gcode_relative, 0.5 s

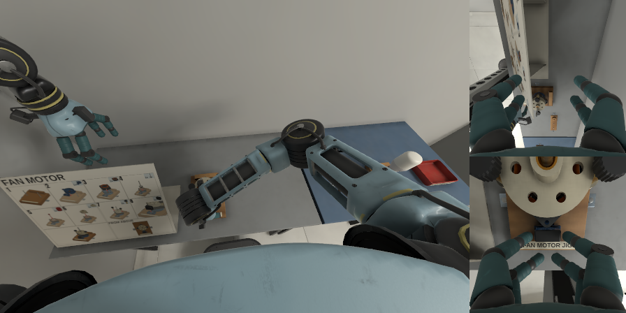R 275 76 854, 17 0 -98, -1 -100 0, 43, tips 19 -30 130, 19 30 131, -19 13 127, -19 -13 127. L 420 312 1115, 0 0 -100, 100 -3 0, 77, tips 18 47 131, 19 -47 131, -19 -47 131, -19 46 131. Base. Head -8 57. Camera 122 -8 1454, 53 -8 -84, -14 -99 0

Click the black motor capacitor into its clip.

T1 G91 G1 X2.8 Y-8.2 Z30.0 A0.0 B0.3 C0.0 S47.7
T1 M100 (thumb) 0.0 -0.2 0.7
T1 M100 (index) 0.0 0.5 0.4
T1 M100 (middle) 0.0 10.2 2.1
T1 M100 (ring) 0.0 -10.1 2.1
T2 G91 G1 X0.0 Y0.0 Z0.0 A0.0 B0.0 C0.0 S77.0
